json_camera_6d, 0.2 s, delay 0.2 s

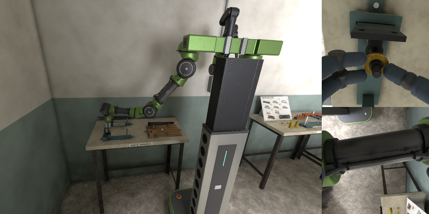R 550 -376 1188, -4 94 35, -18 -35 92, 126, tips 0 -75 146, 12 74 147, -12 74 147. L -443 190 1287, -7 92 40, -20 -40 89, 17, tips 0 17 128, 12 -18 130, -12 -16 131. Base. Camera 1584, 5 -94 -35
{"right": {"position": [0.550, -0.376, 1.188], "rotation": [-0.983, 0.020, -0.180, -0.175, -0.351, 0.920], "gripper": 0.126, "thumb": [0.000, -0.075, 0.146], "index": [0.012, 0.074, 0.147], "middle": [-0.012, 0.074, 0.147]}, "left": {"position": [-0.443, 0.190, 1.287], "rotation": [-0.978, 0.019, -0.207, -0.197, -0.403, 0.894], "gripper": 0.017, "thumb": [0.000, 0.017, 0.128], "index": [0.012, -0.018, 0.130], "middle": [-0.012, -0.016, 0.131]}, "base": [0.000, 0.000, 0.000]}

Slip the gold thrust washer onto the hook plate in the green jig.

{"right": {"position": [0.550, -0.376, 1.188], "rotation": [-0.983, 0.020, -0.180, -0.175, -0.351, 0.920], "gripper": 0.126, "thumb": [0.000, -0.075, 0.146], "index": [0.012, 0.074, 0.147], "middle": [-0.012, 0.074, 0.147]}, "left": {"position": [-0.444, 0.222, 1.299], "rotation": [-0.978, 0.017, -0.208, -0.197, -0.403, 0.894], "gripper": 0.002, "thumb": [0.000, 0.015, 0.126], "index": [0.012, -0.016, 0.130], "middle": [-0.012, -0.014, 0.129]}, "base": [0.000, 0.000, 0.000]}
